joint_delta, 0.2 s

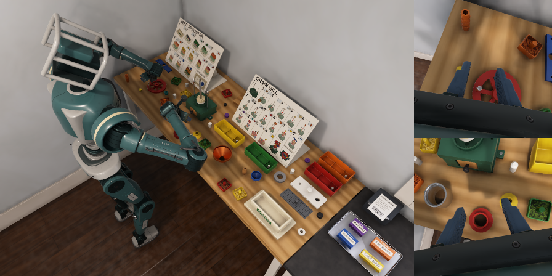R joints 61 47 -83 129 -144 73 61, 426 -105 145, 52 22 -83, 39 -92 0, 58. L joints 73 39 -100 91 -127 109 149, 460 330 99, -2 70 -71, 100 4 0, 40. Torso joints 492. Base. Camera -151 -1021 1371, 38 47 -79, 78 -63 0

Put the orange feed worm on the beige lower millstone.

R500500500500500501500500 L488559517443560504553500
